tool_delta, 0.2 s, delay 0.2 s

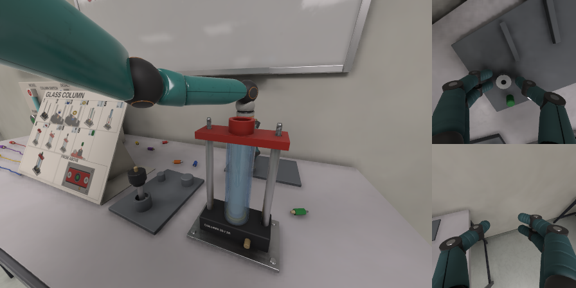R 552 -49 35, 50 53 69, 81 0 -58, 48, tips 0 -33 145, 12 32 146, -12 32 147. L 102 250 500, 4 100 3, 64 0 -77, 38, tips 0 28 145, 12 -28 146, -12 -27 146. Base. Head 46 21. Camera 1058, 0 36 93, 100 0 0

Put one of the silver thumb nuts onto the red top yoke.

R500500500500500500501t500500500i500500500m500500500 L500500500500500500492t500496500i500504500m500505500 B500500500 E499500
